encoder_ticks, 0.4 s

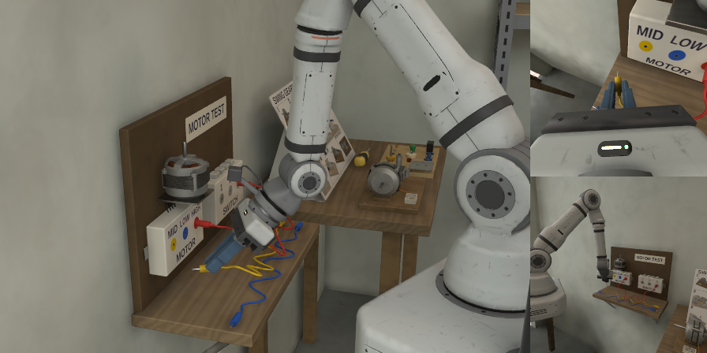R joints -5 37 136 -57 -41 9, 501 161 92, 40 59 -70, 82 -57 0, 11. Torso joints 544. Base. Camera -320 820 619, 68 -65 -33, -69 -72 -1
1992,2466,3598,1402,1578,2145,11,544,0,0,2048

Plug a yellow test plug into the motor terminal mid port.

1941,2415,3648,1675,1600,2114,0,544,0,0,2048
